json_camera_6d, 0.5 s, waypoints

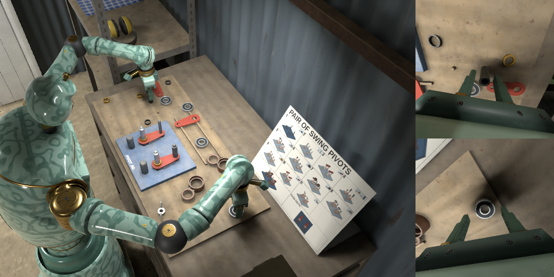R 99 230 1349, 1 66 76, 15 75 -65, 70. L -256 -196 1726, 0 66 75, -32 -71 63, 39. Base. Camera 1233, -1 -66 -75
{"right": {"position": [0.099, 0.230, 1.349], "rotation": [0.989, -0.117, 0.089, 0.146, 0.746, -0.649], "gripper": 0.070}, "left": {"position": [-0.256, -0.196, 1.726], "rotation": [-0.948, 0.242, -0.207, -0.318, -0.712, 0.626], "gripper": 0.039}, "base": [0.000, 0.000, 0.000]}

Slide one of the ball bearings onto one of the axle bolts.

{"right": {"position": [0.099, 0.231, 1.349], "rotation": [0.989, -0.117, 0.088, 0.146, 0.746, -0.650], "gripper": 0.070}, "left": {"position": [-0.256, -0.192, 1.729], "rotation": [-0.951, 0.236, -0.201, -0.311, -0.713, 0.628], "gripper": 0.000}, "base": [0.000, 0.000, 0.000]}
